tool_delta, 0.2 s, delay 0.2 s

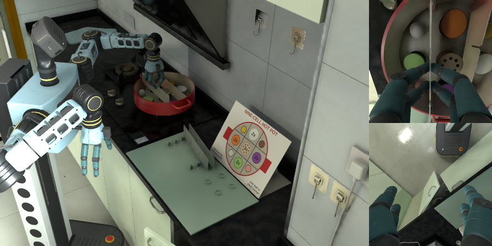R -276 874 1047, 0 100 0, 18 0 98, 112, tips 19 -66 131, 19 66 131, -19 66 131, -19 -66 131. L -143 1044 1800, 0 100 0, 85 0 53, 0, tips 18 5 130, 19 -6 131, -19 -6 130, -19 5 130. Base. Camera 1213, 0 58 82, 100 0 0

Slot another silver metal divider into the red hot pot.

R500500500t500500500i500500500m500500500r500500500 L500500533500500500500t500477486i500534474m500533475r500467475 B500500500
